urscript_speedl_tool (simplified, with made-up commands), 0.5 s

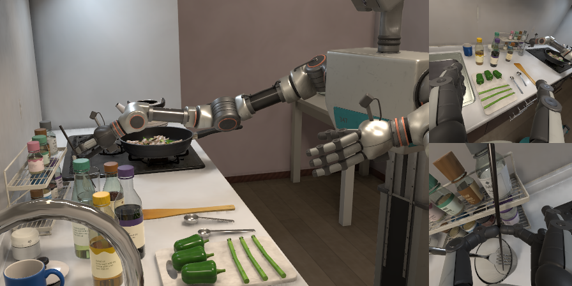R -474 476 1592, -87 47 -17, -4 28 96, 0, tips 0 -11 129, 23 79 145, 0 6 131, -23 79 145. L 224 302 1022, -90 29 32, 30 -11 95, 126, tips 0 76 145, 23 -74 147, 0 -74 147, -23 -74 147. Base. Camera 621, 0 27 96, 100 2 0

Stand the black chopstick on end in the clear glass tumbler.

right: speedl(in_tool([-0.030, 0.010, 0.016, 0.00, 0.00, 0.00]), a=5)
right: rq_move(255)
right: set_thumb([0.000, 0.000, 0.000])
right: set_index([0.000, 0.000, 0.000])
right: set_middle([0.000, 0.000, 0.000])
right: set_ring([0.000, 0.000, 0.000])
left: speedl(in_tool([0.000, 0.000, 0.000, 0.00, 0.00, 0.00]), a=5)
left: rq_move(0)
left: set_thumb([0.000, 0.000, 0.000])
left: set_index([0.000, 0.000, 0.000])
left: set_middle([0.000, 0.000, 0.000])
left: set_ring([0.000, 0.000, 0.000])
set_base([0.000, 0.000, 0.000])
